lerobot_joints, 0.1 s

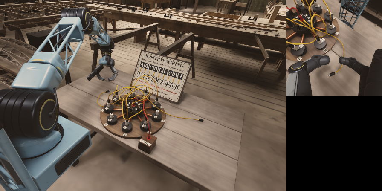R joints -26 67 -6 58 -1 94 -104, 721 248 1006, -54 -33 -77, -57 82 4, 24, tips 0 -24 158, 30 122 159, 0 23 160, -30 125 157. Torso joints 645. Base. Camera -121 -454 1621, 75 35 -56, 46 -88 6
{"j1.pos": -25.7, "j2.pos": 66.5, "j3.pos": -6.1, "j4.pos": 58.1, "j5.pos": -1.0, "j6.pos": 94.4, "j7.pos": -104.0, "grip.pos": 16, "thumb_x.pos": 0.0, "thumb_y.pos": -24.4, "thumb_z.pos": 157.8, "index_x.pos": 30.3, "index_y.pos": 122.4, "index_z.pos": 159.1, "middle_x.pos": 0.0, "middle_y.pos": 22.7, "middle_z.pos": 159.7, "ring_x.pos": -30.3, "ring_y.pos": 124.8, "ring_z.pos": 156.9, "t1.pos": 645.0, "forward.pos": 0.0, "left.pos": 0.0, "turn_left.pos": 0.0}

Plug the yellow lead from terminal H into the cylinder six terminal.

{"j1.pos": -22.7, "j2.pos": 61.6, "j3.pos": -5.5, "j4.pos": 65.4, "j5.pos": 7.0, "j6.pos": 84.7, "j7.pos": -94.8, "grip.pos": 16, "thumb_x.pos": 0.0, "thumb_y.pos": -24.9, "thumb_z.pos": 157.7, "index_x.pos": 30.3, "index_y.pos": 125.4, "index_z.pos": 156.2, "middle_x.pos": 0.0, "middle_y.pos": 23.2, "middle_z.pos": 159.5, "ring_x.pos": -30.3, "ring_y.pos": 124.4, "ring_z.pos": 157.2, "t1.pos": 644.9, "forward.pos": -0.1, "left.pos": 0.0, "turn_left.pos": 0.0}
